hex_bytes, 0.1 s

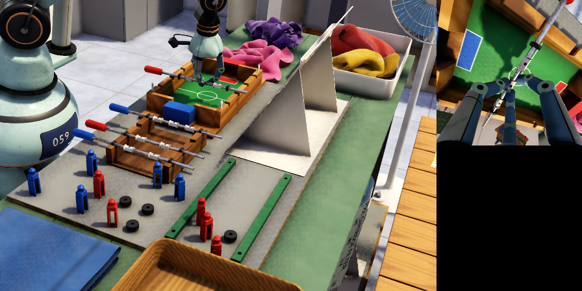R -3 636 1401, -3 100 9, 42 -7 90, 17, tips 0 -7 146, 17 12 148, -16 13 148. Base. Camera 726, 3 52 85, 100 -6 0

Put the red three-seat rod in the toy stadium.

7F97F983A800800800FC0800800800800800800800800800800800800
